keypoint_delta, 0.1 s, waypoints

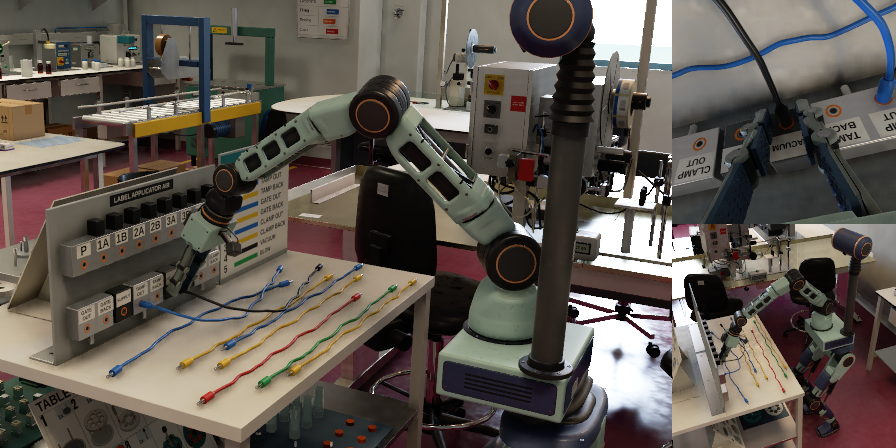R -310 596 1706, -44 87 23, -45 0 -89, 28. Base. Camera 678, 1 26 97, 100 -3 0

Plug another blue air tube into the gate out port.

R510480490502500504498500496 B500500500
